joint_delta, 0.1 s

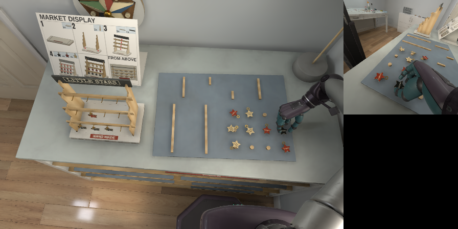R joints 42 93 37 47 -19 87 -107, 479 -169 40, -44 -4 -90, -12 99 1, 14, tips 15 26 124, 15 68 126, 6 43 74, -10 40 66, -21 39 60. Torso joints 896. Base. Camera 122 230 988, 38 7 -92, 9 -100 -4

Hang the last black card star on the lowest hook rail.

R498508499494499497497502t500498500i500501500m500500500r500500500l500500500 B500500500
